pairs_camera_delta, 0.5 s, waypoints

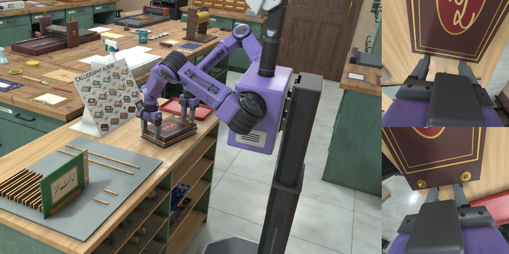R -18 -41 1834, -10 91 41, -77 -33 55, 39. L -183 32 1649, -6 89 45, 77 34 -55, 71. Base. Camera 1614, 8 -90 -44

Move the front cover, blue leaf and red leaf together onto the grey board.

R: position x=+1 y=-30 z=-20 rotation rx=-1.0 ry=-0.4 rz=+1.0 | L: position x=+9 y=-33 z=-9 rotation rx=+1.1 ry=+0.4 rz=-0.8 grip=-1 | base forward=+0 left=+0 turn_left=+0.0
